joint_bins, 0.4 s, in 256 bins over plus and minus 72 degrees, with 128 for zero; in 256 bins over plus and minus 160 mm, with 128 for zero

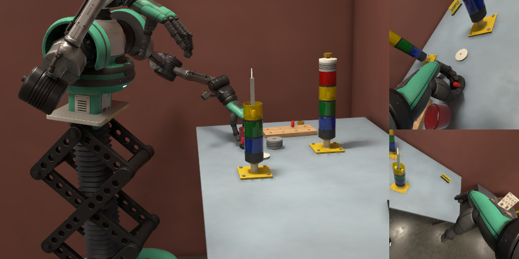R joints 29 73 29 120 82 -109 22, 379 -400 426, 0 0 -100, 100 0 0, 96, tips 15 -12 123, 21 106 124, 4 106 125, -13 107 122, -28 104 102. L joints 29 56 -44 114 42 -49 20, 477 172 36, 4 -3 -100, -87 48 -5, 23, tips 15 -28 125, 24 -66 126, 7 -67 125, -10 -42 59, -22 -41 53. Torso joints 237. Base. Camera 743 -1616 580, -23 94 -27, 97 23 -6

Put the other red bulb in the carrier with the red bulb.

128 128 128 128 128 128 128 255 128 128 128 128 128 128 128 128 128 128 128 128 128 128 128 134 133 132 132 140 122 124 111 128 130 128 128 126 128 128 127 128 128 129 131 128 129 132 128 128 128 128
